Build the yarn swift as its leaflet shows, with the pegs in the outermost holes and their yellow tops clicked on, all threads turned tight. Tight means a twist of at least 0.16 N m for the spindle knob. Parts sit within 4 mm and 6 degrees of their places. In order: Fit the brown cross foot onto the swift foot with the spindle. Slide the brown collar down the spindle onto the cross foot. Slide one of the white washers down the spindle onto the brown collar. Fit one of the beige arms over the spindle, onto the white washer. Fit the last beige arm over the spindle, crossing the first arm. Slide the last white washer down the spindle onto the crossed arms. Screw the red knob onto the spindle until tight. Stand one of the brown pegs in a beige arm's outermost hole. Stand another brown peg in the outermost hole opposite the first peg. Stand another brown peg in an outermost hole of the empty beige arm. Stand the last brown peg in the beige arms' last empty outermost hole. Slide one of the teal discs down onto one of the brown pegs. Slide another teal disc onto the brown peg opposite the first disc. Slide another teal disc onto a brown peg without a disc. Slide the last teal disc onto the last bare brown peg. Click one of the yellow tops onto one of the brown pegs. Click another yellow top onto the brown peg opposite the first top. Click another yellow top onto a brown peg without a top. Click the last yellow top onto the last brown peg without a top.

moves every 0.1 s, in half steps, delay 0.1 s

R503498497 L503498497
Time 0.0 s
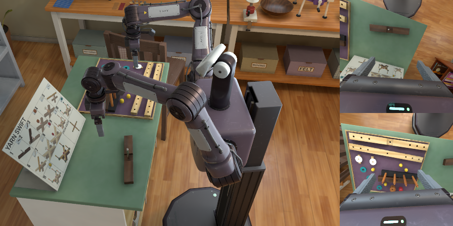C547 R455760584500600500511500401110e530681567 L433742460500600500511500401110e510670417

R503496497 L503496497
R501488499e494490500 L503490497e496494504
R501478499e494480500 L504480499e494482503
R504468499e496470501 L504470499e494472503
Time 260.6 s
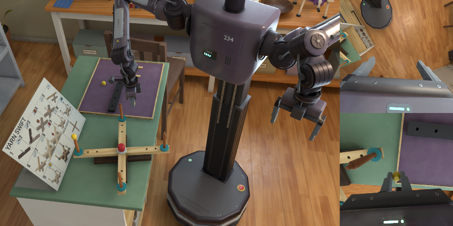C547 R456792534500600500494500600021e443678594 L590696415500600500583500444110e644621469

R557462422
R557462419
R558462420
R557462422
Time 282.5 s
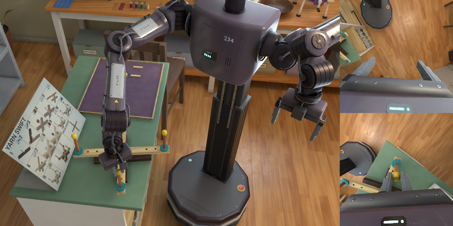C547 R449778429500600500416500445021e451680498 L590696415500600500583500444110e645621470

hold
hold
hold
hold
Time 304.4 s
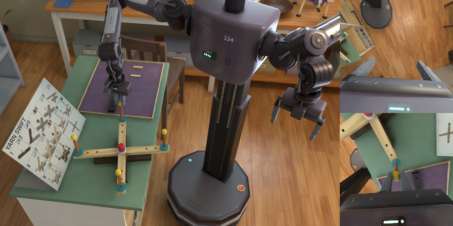C547 R440778523500600500404500529034e441679590 L590696415500600500583500444110e644621469

hold
hold
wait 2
R501480501
R503458506500500500540
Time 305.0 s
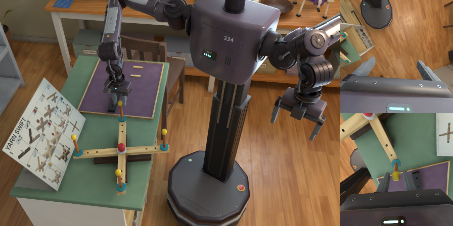C547 R440778523500600500404500529034e441678590 L590696415500600500583500444110e644621469

R500442525500500500540
R498436548500500500540
R495444565500500500540
R495456571500500500540e557468562
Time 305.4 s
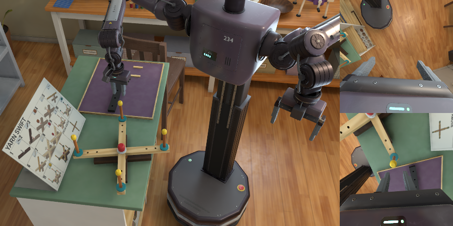C547 R440765530500600500404500529039e446673597 L590696415500600500583500444110e644621469

R495468565500500500540e556470552
R496478552500500500540e544466532
R499492538501500499536
R499500524
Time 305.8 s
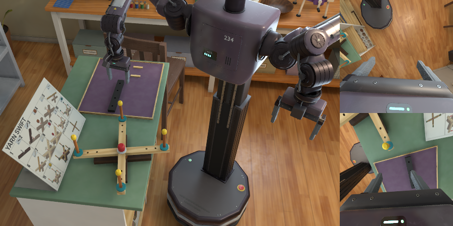C547 R439759544500600500404500529074e460664609 L590696415500600500583500444110e644621469

R499502513
R500500506
hold
hold
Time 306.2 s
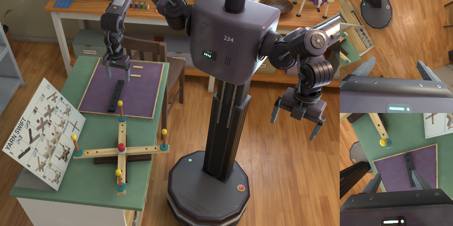C547 R438759546500600500404500529095e461663610 L590696415500600500583500444110e644621469

hold
hold
hold
hold
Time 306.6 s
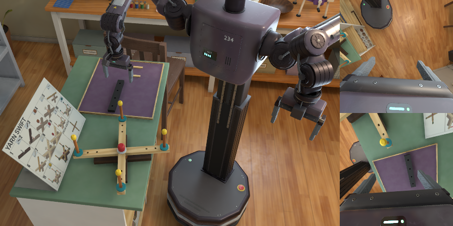C547 R439759546500600500404500529110e461663610 L590696415500600500583500444110e644621469

hold
hold
hold
hold
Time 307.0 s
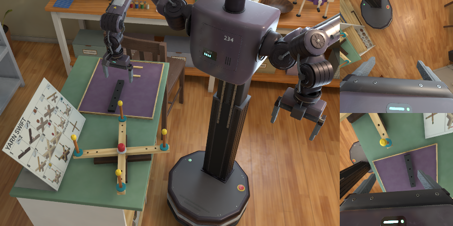C547 R438759546500600500404500529110e461663610 L590696415500600500583500444110e644621469

hold
hold
hold
hold
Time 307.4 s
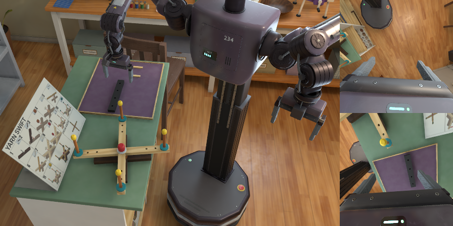C547 R438759546500600500404500529110e461663610 L590696415500600500583500444110e644621469

done
